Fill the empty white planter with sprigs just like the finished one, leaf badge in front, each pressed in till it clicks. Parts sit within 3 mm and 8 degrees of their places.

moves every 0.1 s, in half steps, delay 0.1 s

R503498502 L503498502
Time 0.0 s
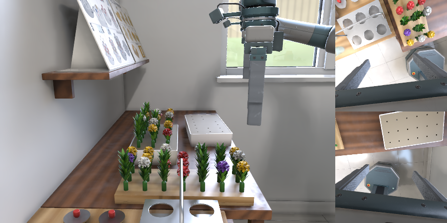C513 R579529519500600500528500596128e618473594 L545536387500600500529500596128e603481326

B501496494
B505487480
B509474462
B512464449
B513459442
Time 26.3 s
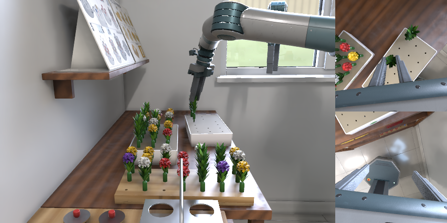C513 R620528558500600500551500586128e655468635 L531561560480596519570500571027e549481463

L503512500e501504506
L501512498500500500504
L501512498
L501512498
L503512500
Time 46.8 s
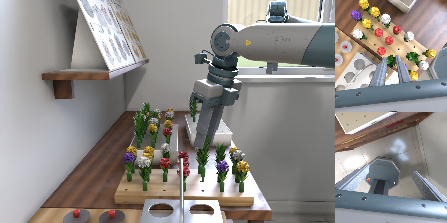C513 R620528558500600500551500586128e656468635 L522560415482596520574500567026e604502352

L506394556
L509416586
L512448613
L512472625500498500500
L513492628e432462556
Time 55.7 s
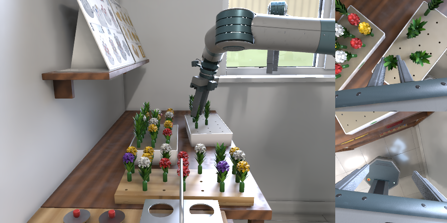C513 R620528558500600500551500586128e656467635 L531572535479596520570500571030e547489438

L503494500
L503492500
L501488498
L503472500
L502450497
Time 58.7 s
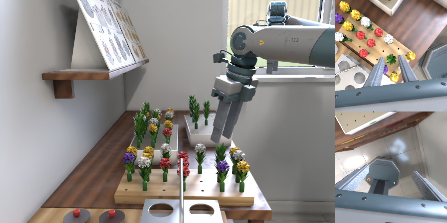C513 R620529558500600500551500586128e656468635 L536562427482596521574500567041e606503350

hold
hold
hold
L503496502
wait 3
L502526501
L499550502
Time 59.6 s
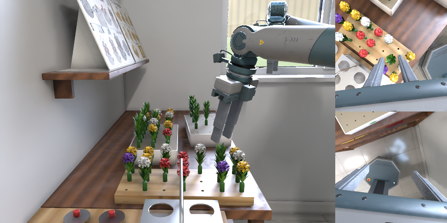C513 R620529558500600500551500586128e656468635 L536562427482596520574500567041e606503351

L500558500
L502542501
L503522500
L504508501
hold
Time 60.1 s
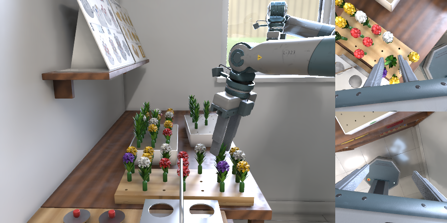C513 R620529558500600500551500586128e656468635 L536572427482596520574500567041e606503351

L502498501500500500481
hold
hold
hold
L504496501
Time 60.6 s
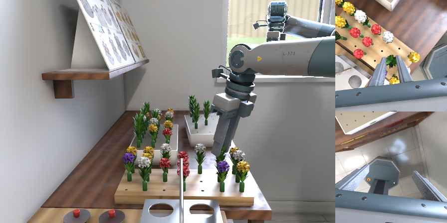C513 R620529558500600500551500586128e656468635 L536572427482596520574500567028e606503351

hold
hold
hold
L502472501
L502446507
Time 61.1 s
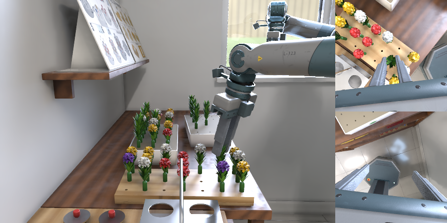C513 R620529558500600500551500586128e656468635 L536572427482596520574500567025e606503351

L500426530
L500428562
L498444595
L496460618500498500500
L497472629
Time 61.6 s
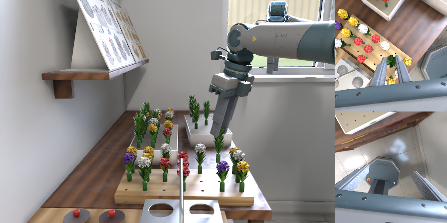C513 R620528558500600500551500586128e656468635 L536560436482596520574500567025e599500354

L499476633500498500500e399456580
L499476633500498500500e400450590
L497474634502496501500
L497474634502496501500
L497476634
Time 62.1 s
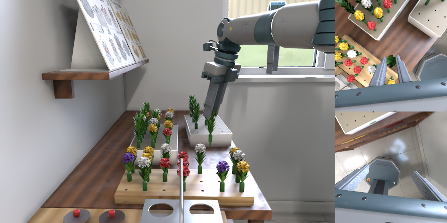C513 R620528558500600500550500586128e656468635 L534554465482596519573500569025e577490372

L498474635502498501500e422456617
L498474635502498501500
L498474635
L498474635502498501500
L498478635500498500500
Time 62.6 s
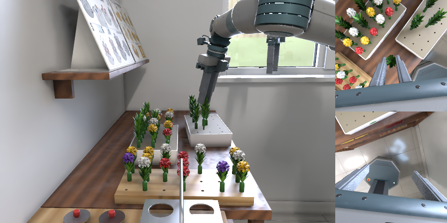C513 R620529558500600500550500586128e655468635 L533549495481596519571500570025e560480398

L497486629500498500500e460472629
L498514605502498501500
L499542573
L501556536
L502552514
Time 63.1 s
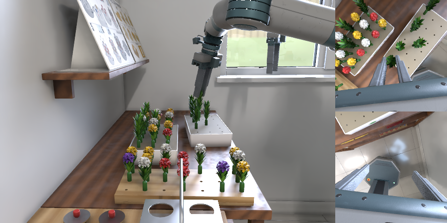C513 R620529559500600500550500586128e655468635 L532550520481596518570500571026e551477423

L502532501
L503514500
hold
hold
hold
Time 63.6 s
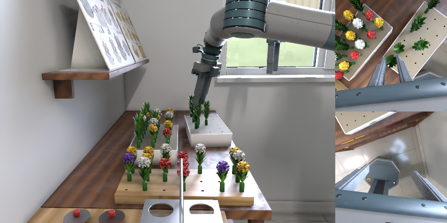C513 R620529558500600500550500586128e655468635 L532557522480596519570500571029e550481425

hold
L501500496
L499502492
L498504489
L500504490500500500490
L500508493
L502510497
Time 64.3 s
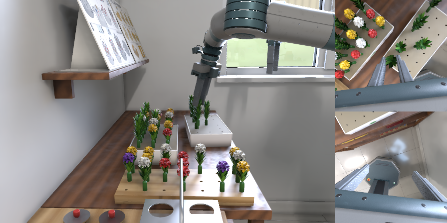C513 R620529558500600500551500586128e655468635 L531558521480596519570500571030e550481423

L503512500
L502512501
L502512501
L503512500
L503512500
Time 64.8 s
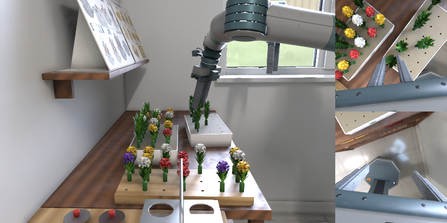C513 R620529558500600500551500586128e655468635 L531561520481596519570500571030e550483423

L503512500
L503512500
L503512500
L503512500
L504512498
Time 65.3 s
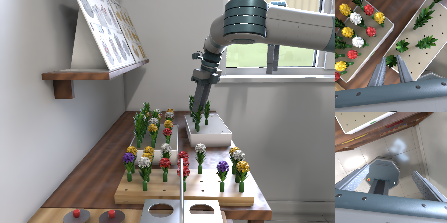C513 R620529558500600500551500586128e655468635 L531564521480596520570500571030e550485423

L504512498
L504516498
L503520500498500499500
L501526498e497506510
L504528498
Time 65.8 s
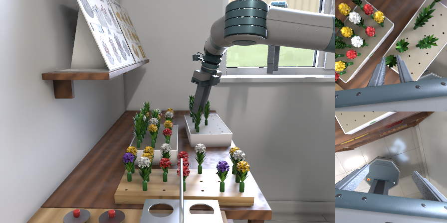C513 R620528558500600500550500586128e655468635 L531565521480596520570500571030e549485424

L502534497
L500500500500500500500
L501498498498500499500
hold
L504498498498500499500
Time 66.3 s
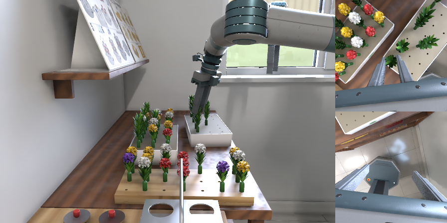C513 R620529558500600500551500586128e656468635 L531565521480596520570500571030e550485424

hold
hold
L504496498498500499511
hold
L504492498
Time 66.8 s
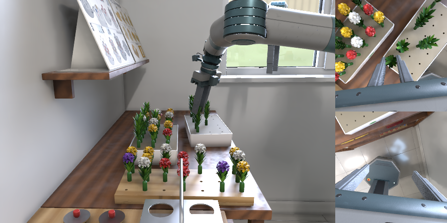C513 R620528558500600500551500586128e656468635 L531565521480596520570500571034e550485424

L503488500
L503472500
L501454498
L494438481
L485436459
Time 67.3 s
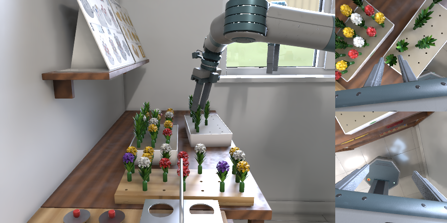C513 R620529558500600500550500586128e655468635 L531561520480596519570500571041e550483423

L473456428498500499500
L464482404498502499500e524502423
L457504389497502498500e528510414
L455510385497502498500
L454510387497502498500
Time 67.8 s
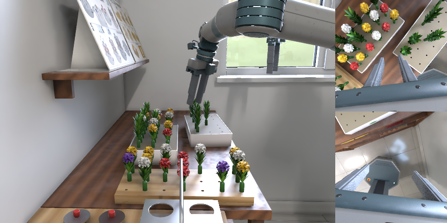C513 R620528558500600500550500586128e656468635 L525554504481596519571500571041e555481409

L457510387497502498500
L457510387497504498500
L457510387497504498500
L454510387e533512445
L455510388496502499500
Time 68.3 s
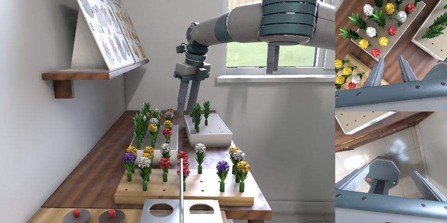C513 R620529558500600500551500586128e656468635 L514556479484597518572500569041e563487391

L455508388496502499500
L455508388496502499500
L455512388497502498500
L457518392
L466536414
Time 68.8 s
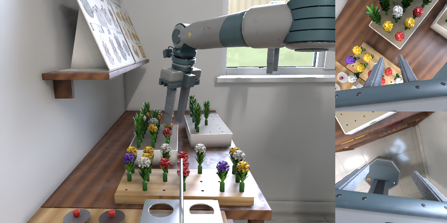C513 R620529558500600500551500586128e656468635 L503559454486598516574500568041e570490380

L479550440
L490540470
L498520489
hold
hold
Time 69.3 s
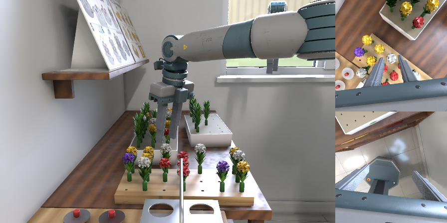C513 R620529558500600500551500586128e656468635 L498567441486598516574500567041e573493376

hold
L500524503
L498548503e492504511
L499556502
L499540502
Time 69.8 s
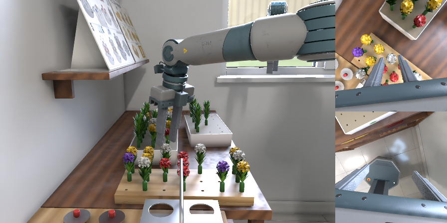C513 R620529558500600500551500586128e656468635 L498572441486598515574500567041e572494377

L503520500
L504508501
hold
L503498502500500500482
L502496501
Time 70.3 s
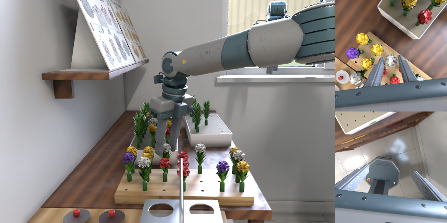C513 R620528558500600500550500586128e656468635 L498577441486598515574500567041e572495377

hold
hold
hold
hold
L503470500499500502496
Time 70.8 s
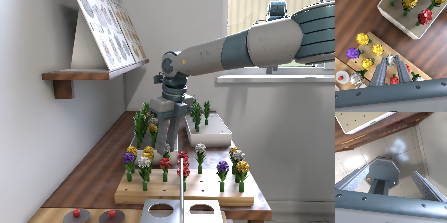C513 R620529558500600500551500586128e656468635 L498577441486598515574500567026e572495378

L503440502
L505408504
L506394509
L513386529
L520388554e481464526
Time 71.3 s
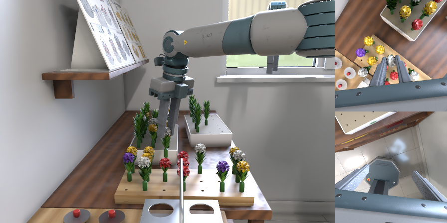C513 R620529558500600500551500586128e656468635 L498562442485598515574501568025e573492376

L531404582e472462539
L541426604e467460548
L547450619e463464557
L547464626501498498500
L547472629
